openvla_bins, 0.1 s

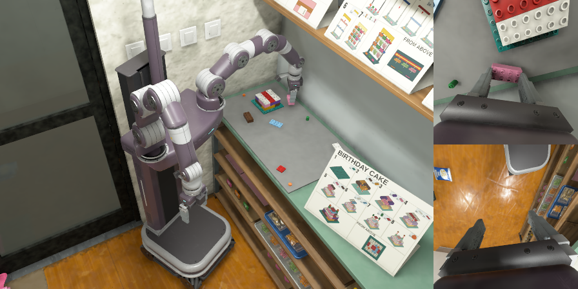R -84 248 1551, 1 71 70, 61 -56 56, 94. L 395 -254 2171, 2 71 71, -2 -71 71, 56. Base. Camera 2231, -2 -71 -70

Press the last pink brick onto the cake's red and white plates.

128 128 128 128 128 128 255 116 120 121 128 119 119 122 128 128 128
